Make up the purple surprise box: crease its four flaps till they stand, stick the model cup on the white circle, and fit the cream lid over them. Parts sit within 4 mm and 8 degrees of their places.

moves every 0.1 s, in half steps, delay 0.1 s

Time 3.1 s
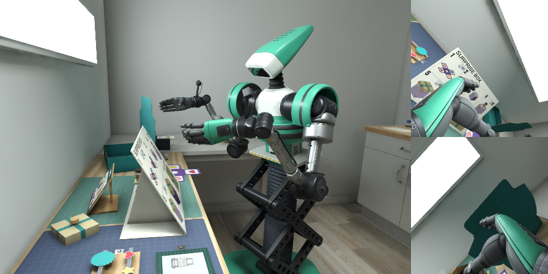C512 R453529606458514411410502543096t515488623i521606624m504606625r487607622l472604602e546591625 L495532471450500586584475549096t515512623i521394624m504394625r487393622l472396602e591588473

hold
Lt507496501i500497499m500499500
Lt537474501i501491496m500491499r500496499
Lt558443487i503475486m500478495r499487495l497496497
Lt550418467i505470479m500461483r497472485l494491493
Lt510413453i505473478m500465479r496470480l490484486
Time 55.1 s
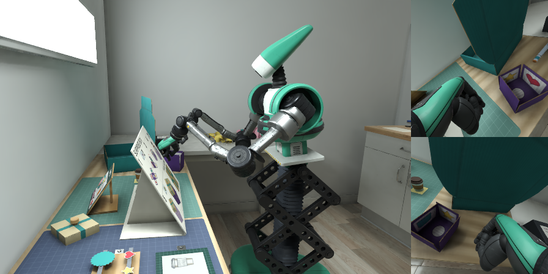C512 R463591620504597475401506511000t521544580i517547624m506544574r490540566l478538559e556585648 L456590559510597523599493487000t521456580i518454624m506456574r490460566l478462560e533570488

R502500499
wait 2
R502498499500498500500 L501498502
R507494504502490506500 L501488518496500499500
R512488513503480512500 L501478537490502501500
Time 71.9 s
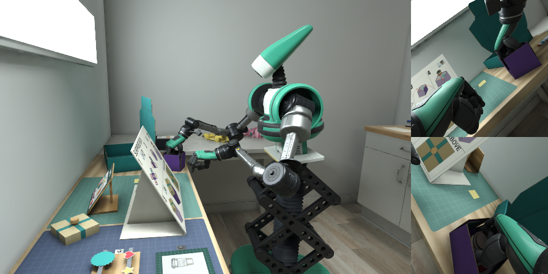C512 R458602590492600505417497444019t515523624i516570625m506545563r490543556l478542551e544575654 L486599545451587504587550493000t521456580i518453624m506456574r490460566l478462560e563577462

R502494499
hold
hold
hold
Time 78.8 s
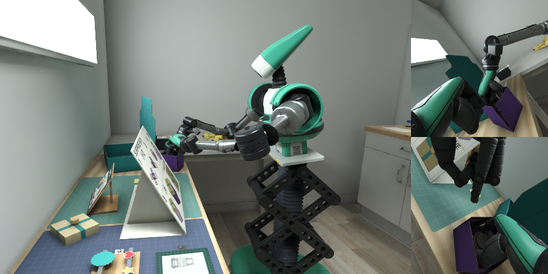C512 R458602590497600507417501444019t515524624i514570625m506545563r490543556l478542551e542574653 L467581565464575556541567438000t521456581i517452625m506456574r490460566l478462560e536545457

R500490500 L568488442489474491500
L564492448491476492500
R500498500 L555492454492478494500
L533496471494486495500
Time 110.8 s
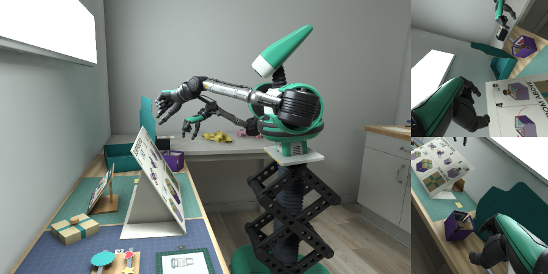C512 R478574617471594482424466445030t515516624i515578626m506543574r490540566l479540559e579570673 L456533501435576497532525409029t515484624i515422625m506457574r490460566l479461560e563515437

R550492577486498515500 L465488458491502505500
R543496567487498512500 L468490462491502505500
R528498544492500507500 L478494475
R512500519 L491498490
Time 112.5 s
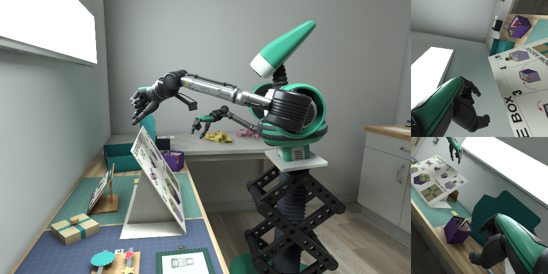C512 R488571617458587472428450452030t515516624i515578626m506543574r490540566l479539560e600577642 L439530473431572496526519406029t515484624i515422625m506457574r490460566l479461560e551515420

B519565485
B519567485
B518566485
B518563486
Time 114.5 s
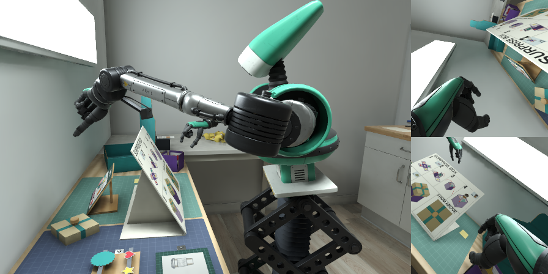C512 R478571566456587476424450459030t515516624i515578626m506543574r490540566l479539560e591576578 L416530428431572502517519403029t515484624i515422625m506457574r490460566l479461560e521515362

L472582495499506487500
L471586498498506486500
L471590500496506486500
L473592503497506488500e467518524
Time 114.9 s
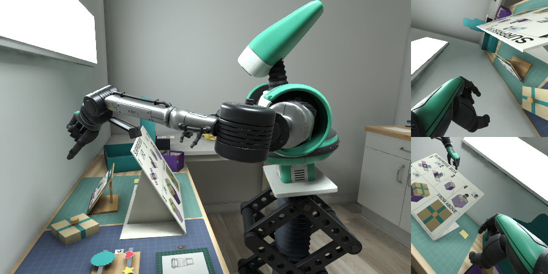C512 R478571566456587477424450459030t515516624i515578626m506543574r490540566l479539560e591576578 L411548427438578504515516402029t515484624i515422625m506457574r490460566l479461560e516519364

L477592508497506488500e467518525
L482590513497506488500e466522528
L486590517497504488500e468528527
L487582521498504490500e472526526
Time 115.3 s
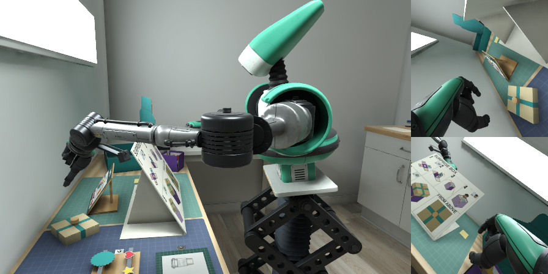C512 R478571566456587476424450459030t515516624i515578626m506543574r490540566l479539560e592576578 L406567429446584505512513402029t515484624i515422625m506457574r490460566l479461560e509523370

L490574522499504492500e476526526
L494564520499504494500e480522524
L495554518498502496500
L498548514498502496500
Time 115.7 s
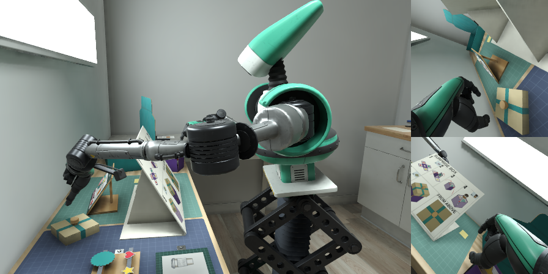C512 R478571566456587477424450459030t515516624i515578626m506543574r490540566l479539560e591576578 L404583433451587505510512401029t515484624i515422625m506457574r490460566l479461560e504529375

L498526510
hold
hold
hold
hold
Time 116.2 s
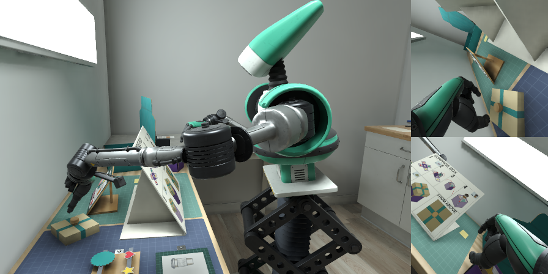C512 R478571566456587476424450459030t515516624i515578626m506543574r490540566l479539560e591576578 L404588435452587505509511401029t515484624i515422625m506457574r490460566l479461560e502532378

hold
hold
L499500498
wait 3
L500518496499500498500t500499500
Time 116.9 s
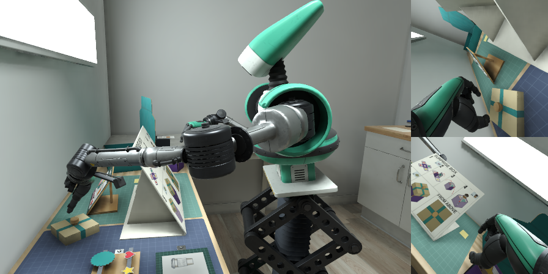C512 R478571566456587476424450459030t515516624i515578626m506543574r490540566l479539560e591576578 L404588434452587505509511401029t515484624i515422625m506457574r490460566l479461560e502532378

L500538491t500491499i500508499m500500499r500500499l500500499
L501546493t500498500i500502500m500499500r500501500l500501500
L501540497t500494500i500506500m500500499r500500499l500500499
L500532500t501484497i501515497m500500497r500500498l500499498
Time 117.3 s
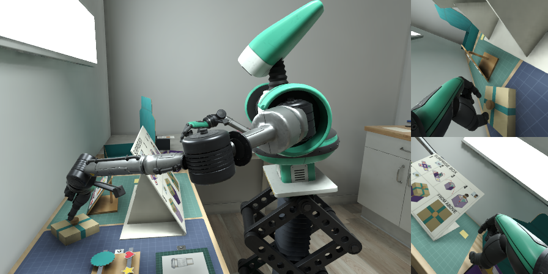C512 R478571566456587476424450459030t515516624i515578626m506543574r490540566l479539560e591576578 L404594433452588505509510401022t515479624i515427625m506456574r490460566l479461559e501535379

L501526502t500496500i500504500m500501500r500499500l500499500
L500516500t499506501i499494501m500500501r500500501l500500501
Lt499512502i499489502m500500502
Lt500507501i500494501
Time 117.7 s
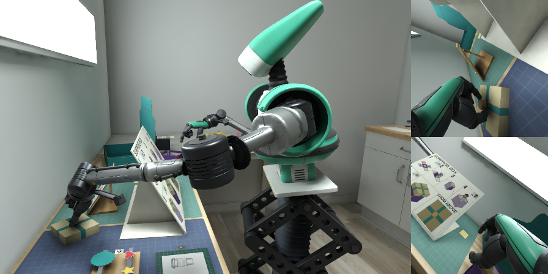C512 R478571566456587476424450459030t515516624i515578626m506543574r490540566l479539560e591576578 L404600433452588505510510401019t515477624i515429625m506457574r490460566l478461559e501538380

hold
hold
Lt500491500i499506500
Lt500486500i500512500
Lt500486500i500513500
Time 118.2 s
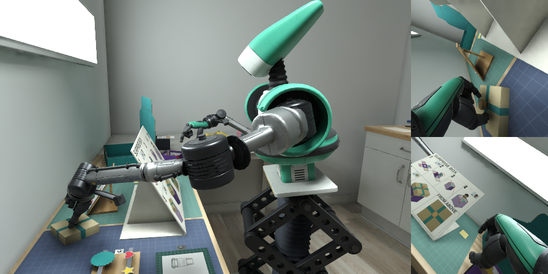C512 R478571566456587476424450459030t515516624i515578626m506543574r490540566l479539560e591576578 L404600433452588505509510401019t515477625i515428626m506457574r490460566l478461559e501538380

Lt500497499i500504499
Lt501494498i501507498m500500499r500500499l501500499
Lt501488496i502512496m500500497r500500497l501500497
Lt501485496i502514496
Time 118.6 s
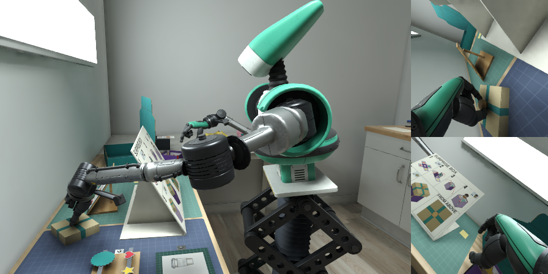C512 R478571566456587476424450459030t515516624i515578626m506543574r490540566l479539560e591576578 L404600433452588505509510401009t515470624i515435625m506457574r490460566l478461559e501538380

Lm500500497r500500497l501500497
Lm500500497r500500497l501500498
Lm500500497l500500498
L500490500m500500497r500500497l500500498
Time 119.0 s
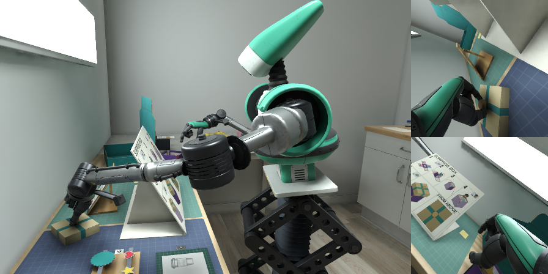C512 R478571566456587476424450459030t515516624i515578626m506543574r490540566l479539560e591576578 L404600433452588505509510401007t515469624i515436625m507456570r490460562l479461556e501538380

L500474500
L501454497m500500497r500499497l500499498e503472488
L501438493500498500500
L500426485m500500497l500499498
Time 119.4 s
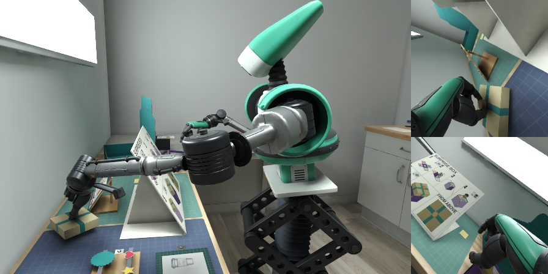C512 R478571566456587477424450459030t515516624i515578626m506543574r490540566l479539560e591576578 L404593433452588505510510401007t515469624i515436625m507456566r490460558l479460553e501535379

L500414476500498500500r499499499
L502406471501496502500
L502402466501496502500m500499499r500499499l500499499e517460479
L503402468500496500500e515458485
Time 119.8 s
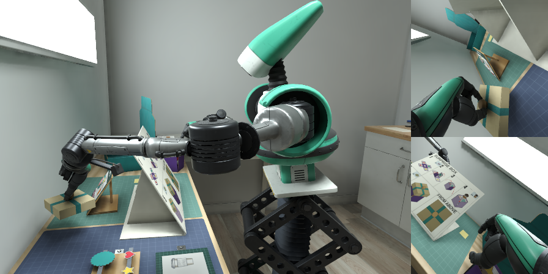C512 R478571566456587476424450459030t515516624i515578626m506543574r490540566l479539560e591577578 L404575428451587504512511401003t515466624i516440624m507456564r490459557l478459551e504528374

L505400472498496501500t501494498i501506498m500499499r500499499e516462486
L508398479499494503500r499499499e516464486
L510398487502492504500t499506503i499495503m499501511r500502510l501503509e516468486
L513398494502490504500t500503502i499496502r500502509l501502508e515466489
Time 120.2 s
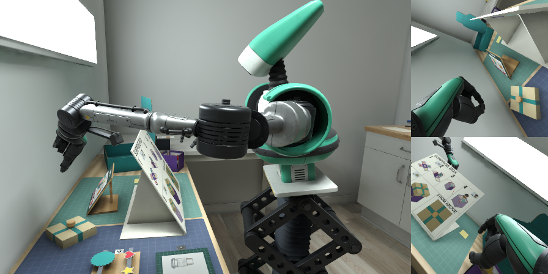C512 R478571566456587476424450459030t515516624i515578626m506543574r490540566l479539560e591576578 L405554422450586502515511402000t516458622i517447622m507455563r490458556l478459551e508520371

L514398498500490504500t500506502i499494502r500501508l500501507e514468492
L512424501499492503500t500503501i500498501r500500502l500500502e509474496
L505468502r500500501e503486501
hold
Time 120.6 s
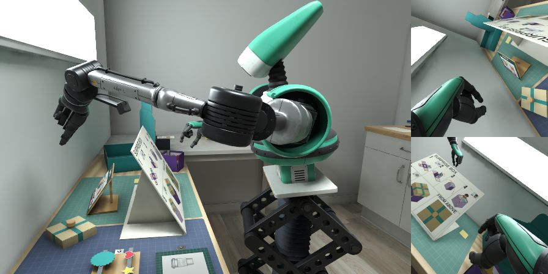C512 R478571566456587477424450459030t515516624i515578626m506543574r490540566l479539560e591577578 L408537422448585499520512403000t515464624i516441625m506456574r490460566l478461559e510513369

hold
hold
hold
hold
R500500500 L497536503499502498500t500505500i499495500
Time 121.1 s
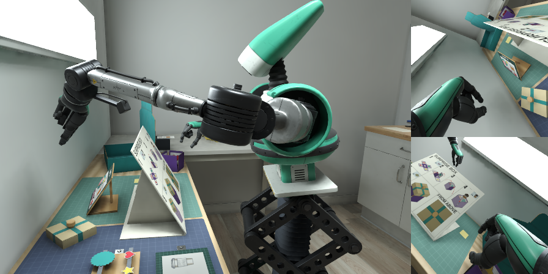C512 R478571566456587476424450459030t515516624i515578626m506543574r490540566l479539560e591576578 L408536422448585499521512403001t515465625i516441625m506456574r490460566l479461559e510513370

L493572510t500511500i499489500
L490600513498504496500t500515500i499485500
L489606514498506496500e486532508
L489610514498506496500e484530514
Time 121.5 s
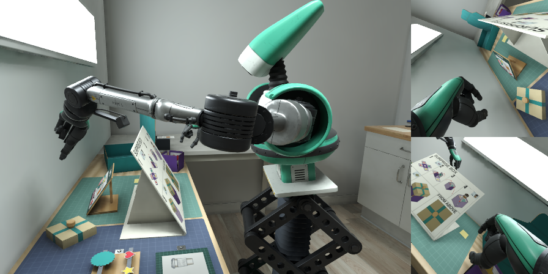C512 R478572566456587476424450459030t515516624i515578626m506543574r490540566l479539560e592576578 L407546423449586499520511403011t515472625i516434625m506456574r490460566l479461559e509517370

L489610516497504497500e483532516
L494606516499504498500e485534515
L498610516499504498500
L496596515
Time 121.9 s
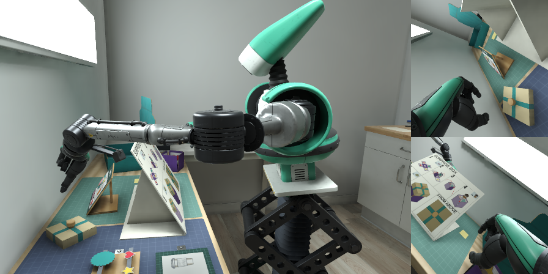C512 R478572566456587476424450459030t515516624i515578626m506543574r490540566l479539560e592576578 L404572427452588500516509402025t515481625i515426626m506456574r490460566l479461559e505524373

L498588514499502498500
L500576509
L501564506
L501552502e495518509
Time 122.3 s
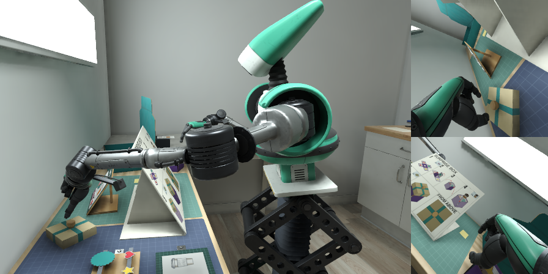C512 R478572566456587477424450459030t515516624i515578626m506543574r490540566l479539560e592576578 L404591429453588500515508401025t515481625i515425626m506456574r490460566l479461559e503532377

L500540500
L500522500
hold
hold
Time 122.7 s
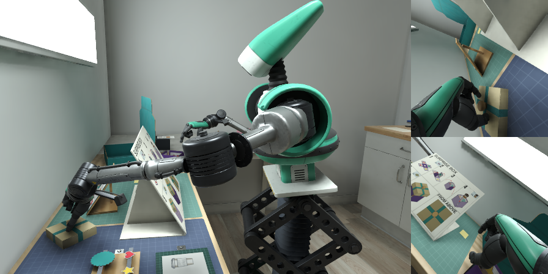C512 R478572566456587477424450459030t515516624i515578626m506543574r490540566l479539560e591576578 L404600430453588500515508401025t515481625i515425626m506456574r490460566l479461559e502536379

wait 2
L499500498t500496500i500503500
L497500497t500490500i500509500
Lt500487500i500512500
Lt500488500i500513500
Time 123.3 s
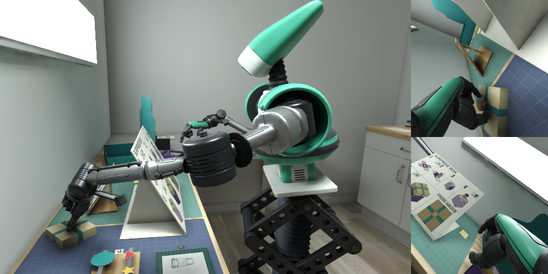C512 R478572566456587476424450459030t515516624i515578626m506543574r490540566l479539560e591576578 L403600429453588500515508401019t515477625i515428626m506456574r490460566l479461559e502536379

Lt500496499i500504499
Lt501490496i501510496m500500498r500500498l500500498
Lt502483493i503517493m500500497r500500497l501500497
L500496500t502480493i503518493
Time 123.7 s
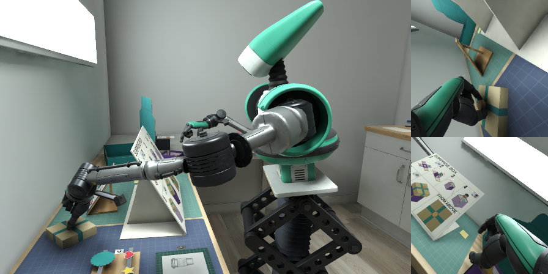C512 R478572566456587476424450459030t515516624i515578626m506543574r490540566l479539560e591576578 L403600429453588500515508401009t515470624i515436625m506456574r490460565l479461559e502536379

L500486500i503518494m500500497r500500497l501499497
L500474500m500500497r500500497
L500460500m500500497l500500498
L500454500m500500497r500500497l500500498
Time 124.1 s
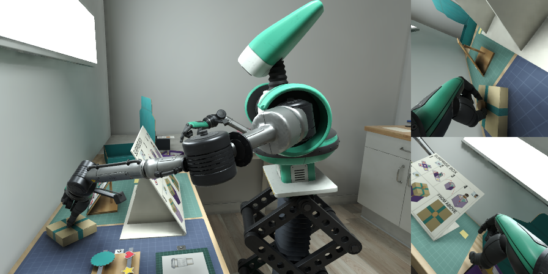C512 R478572566456587476424450459030t515516624i515578626m506543574r490540566l479539560e591576578 L403598429453588500515508401008t515469624i515437625m506456570r490460561l479460555e502535378

L501468497
Lm500500497r500499497l500499498
L500498500
Lm500500497l500499498
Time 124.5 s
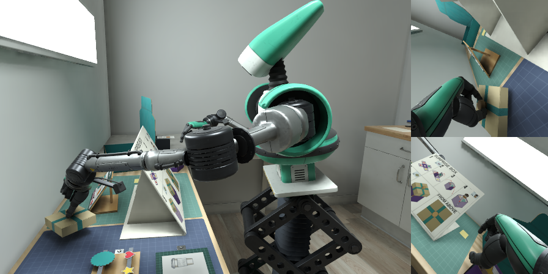C512 R478572566456587476424450459030t515516624i515578626m506543574r490540566l479539560e591576578 L403591429453588500515508401008t515469624i515437625m506456566r490460559l479460553e503532377

Lr500499499
hold
L502496499m500499499r499499499l500499499
L502474495
L503448488499498503500e509472485
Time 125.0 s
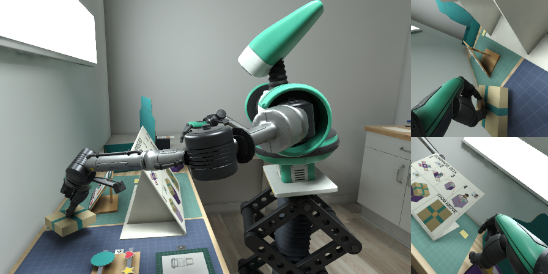C512 R478572566456587476424450459030t515516624i515578626m506543574r490540566l479539560e591576578 L403591429453588500515508401008t515469624i515437625m506455563r490458556l478458551e503532377

L505422482r500498499e515462480
L508408479500496500500e517460479
L507396477500496500500e518462481
L508392479501496502500e517462484
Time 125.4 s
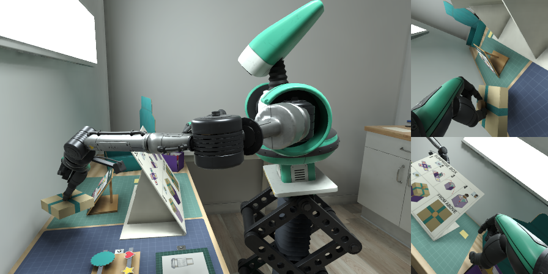C512 R478571566456587476424450459030t515516624i515578626m506543574r490540566l479539560e592576578 L404577426452588499517508402008t515469624i515437625m506455563r490457556l478458550e505525373

L510388483501494502500e519460485
L513388490501494502500e518460487
L515388494500492504500
L517386499500490504500
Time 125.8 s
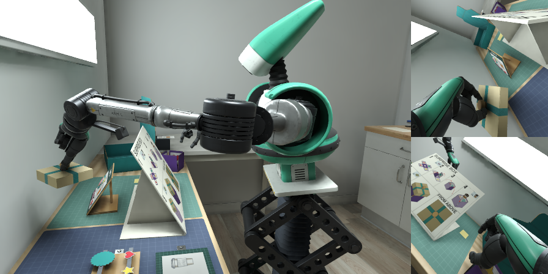C512 R478572566456587476424450459030t515516624i515578626m506543574r490540566l479539560e592576578 L407554422450587497520509402008t515469624i515437625m506455563r490457556l478458550e509517370

L524388505501490506500
L531396510502490505500
L549414516502488505500
L562438521501486506500
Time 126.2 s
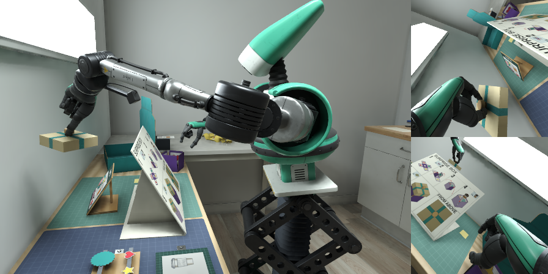C512 R478572566456587476424450459030t515516624i515578626m506543574r490540566l479539560e592576578 L413528424447584494527511404008t515469624i515437625m506455563r490457556l478458550e513511368

L567460523501488508500e545488473
L562474521501490506500
L539486513501494502500
L514496507
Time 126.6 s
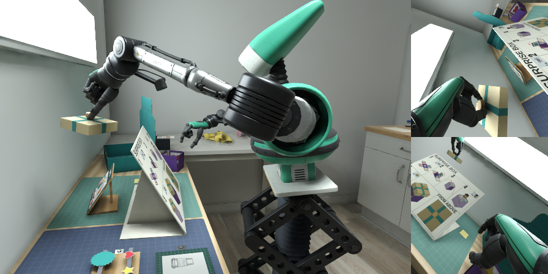C512 R478572566456587476424450459030t515516624i515578626m506543574r490540566l479539560e592576578 L424521428443582490534513407008t515469624i515437625m506455563r490457556l478458550e521509363

hold
L498500501500500500500
hold
hold
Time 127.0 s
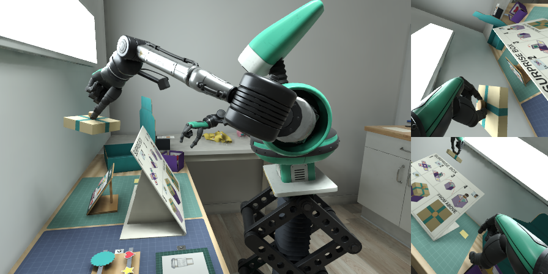C512 R478572566456587476424450459030t515516624i515578626m506543574r490540566l479539560e592576578 L426520428444582490535513407008t515469624i515437625m506455563r490457555l478458550e522508362

hold
hold
B500498500
B499492498
B497483496
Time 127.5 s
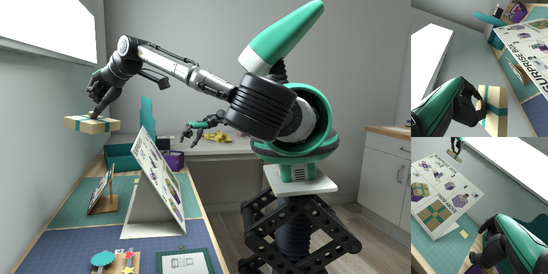C512 R478571566456587477424450459030t515516624i515578626m506543574r490540566l479539560e592576578 L426520428444582490535513407008t515469624i515437625m506455563r490457556l478458550e522508363

L502498505 B495474495
B494466493
B492459491
B491454490
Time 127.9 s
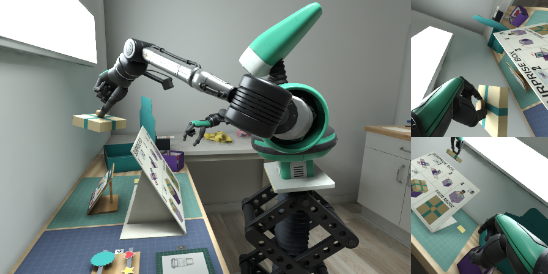C512 R482571577455587477423450460030t515516624i515578626m506543574r490540566l479539560e596576588 L428520440443582491534513407008t515469624i515437625m506455563r490457556l478458550e523509373

B491450490
B491447489
B490446489
B490446489
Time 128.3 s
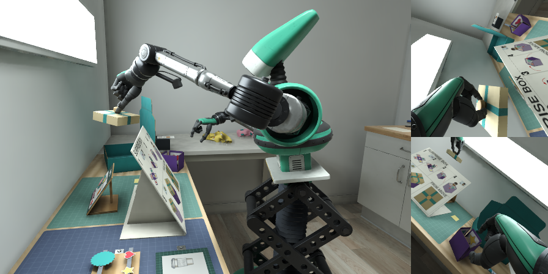C512 R490571600455587479422450462030t515516624i515578626m506543574r490540566l479539560e604576607 L432520465443582493531513406008t515469624i515437625m506455563r490457555l478458550e525509395

B490448489
B491453490
B492459491
B494465492
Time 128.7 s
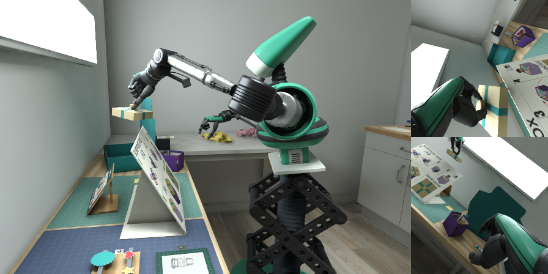C512 R500572625454586480421450465030t515516624i515578626m506543574r490540566l479539560e614576627 L438520492443582494528513405008t515469624i515437625m506455563r490457556l478458550e528509418

B495472494
B497481496
B499491498
hold
